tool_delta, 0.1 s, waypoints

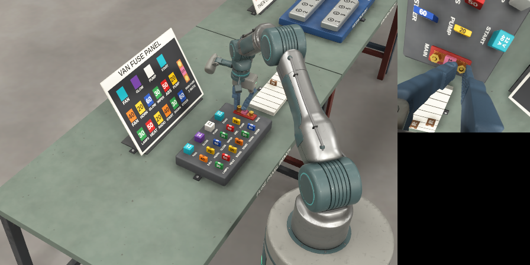R 155 1276 1569, 0 100 0, -90 0 44, 14. Base. Camera 1346, 0 67 74, 100 0 0

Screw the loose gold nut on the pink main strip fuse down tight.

R498492500500500590498
